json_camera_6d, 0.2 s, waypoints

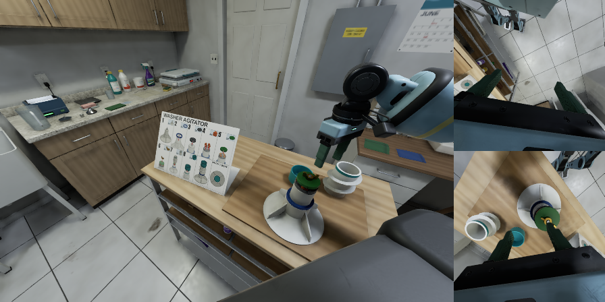R 296 24 440, 2 83 56, -91 25 -34, 68. L -332 101 98, 0 80 60, -96 18 -23, 110. Base. Head -17 37. Camera 564, 0 -80 -60
{"right": {"position": [0.296, 0.024, 0.440], "rotation": [0.421, 0.498, -0.758, -0.907, 0.250, -0.340], "gripper": 0.068}, "left": {"position": [-0.332, 0.101, 0.098], "rotation": [0.297, 0.576, -0.761, -0.955, 0.182, -0.234], "gripper": 0.110}, "base": [0.000, 0.000, 0.000], "head": [-0.301, 0.649]}

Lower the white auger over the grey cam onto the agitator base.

{"right": {"position": [0.335, 0.026, 0.463], "rotation": [0.017, 0.462, -0.887, -1.000, 0.005, -0.017], "gripper": 0.073}, "left": {"position": [-0.332, 0.101, 0.099], "rotation": [0.297, 0.575, -0.762, -0.955, 0.182, -0.234], "gripper": 0.110}, "base": [0.000, 0.000, 0.000], "head": [-0.300, 0.649]}
